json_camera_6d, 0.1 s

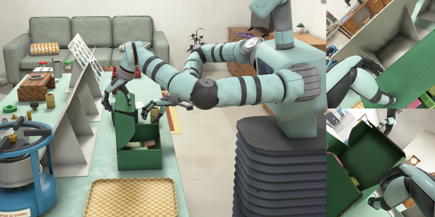R -55 44 1568, -51 86 3, -72 -41 -56, 34, tips 13 16 104, 18 63 105, 3 62 105. L -154 -12 1357, 20 85 48, 98 -22 -2, 56, tips 13 -5 105, 18 -73 105, 4 -74 106. Base. Camera 1468, 0 -94 -35
{"right": {"position": [-0.055, 0.044, 1.568], "rotation": [0.466, 0.310, -0.829, -0.720, -0.411, -0.559], "gripper": 0.034, "thumb": [0.013, 0.016, 0.104], "index": [0.018, 0.063, 0.105], "middle": [0.003, 0.062, 0.105]}, "left": {"position": [-0.154, -0.012, 1.357], "rotation": [-0.088, -0.476, 0.875, 0.976, -0.217, -0.019], "gripper": 0.056, "thumb": [0.013, -0.005, 0.105], "index": [0.018, -0.073, 0.105], "middle": [0.004, -0.074, 0.106]}, "base": [0.000, 0.000, 0.000]}

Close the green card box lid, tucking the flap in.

{"right": {"position": [-0.055, 0.060, 1.574], "rotation": [0.465, 0.313, -0.828, -0.724, -0.404, -0.559], "gripper": 0.034, "thumb": [0.013, 0.016, 0.104], "index": [0.017, 0.063, 0.105], "middle": [0.003, 0.062, 0.105]}, "left": {"position": [-0.154, -0.011, 1.358], "rotation": [-0.089, -0.476, 0.875, 0.976, -0.215, -0.018], "gripper": 0.053, "thumb": [0.014, -0.008, 0.105], "index": [0.018, -0.073, 0.105], "middle": [0.004, -0.074, 0.106]}, "base": [0.000, 0.000, 0.001]}
